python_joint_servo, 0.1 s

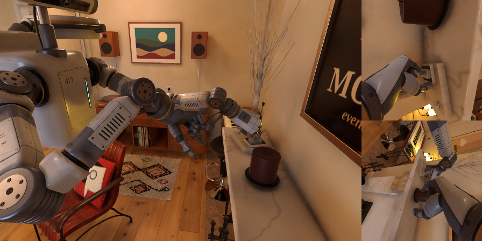R joints 51 41 -38 117 -124 75 149, 492 -96 138, 57 -14 -81, 26 96 2, 36, tips 15 11 124, 15 82 125, 6 44 74, -10 40 66, -21 39 59. L joints 61 2 -27 46 -1 -58 -28, 695 159 59, 34 60 -73, -83 56 7, 16, tips 15 -24 125, 15 -67 125, 7 -44 74, -10 -40 66, -21 -39 60. Torso joints 889. Camera 512 -558 408, -13 91 -39, 99 14 1
right.servo_j([0.895, 0.709, -0.669, 2.050, -2.168, 1.308, 2.600])
right.gripper.move(0.036)
right.move_thumb(0.015, 0.011, 0.124)
right.move_index(0.015, 0.082, 0.125)
right.move_middle(0.006, 0.044, 0.074)
right.move_ring(-0.010, 0.040, 0.066)
right.move_little(-0.021, 0.039, 0.059)
left.servo_j([1.069, 0.029, -0.467, 0.809, -0.023, -1.021, -0.484])
left.gripper.move(0.016)
left.move_thumb(0.015, -0.024, 0.125)
left.move_index(0.015, -0.067, 0.125)
left.move_middle(0.007, -0.044, 0.074)
left.move_ring(-0.010, -0.040, 0.066)
left.move_little(-0.021, -0.039, 0.060)
torso.move(0.889)

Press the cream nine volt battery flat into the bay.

right.servo_j([0.902, 0.701, -0.672, 2.034, -2.166, 1.308, 2.593])
right.move_index(0.015, 0.081, 0.125)
right.move_ring(-0.010, 0.040, 0.065)
left.servo_j([1.080, 0.018, -0.468, 0.734, -0.011, -1.003, -0.492])
left.gripper.move(0.019)
left.move_index(0.016, -0.073, 0.126)
left.move_middle(0.007, -0.044, 0.073)
left.move_ring(-0.010, -0.039, 0.065)
torso.move(0.888)
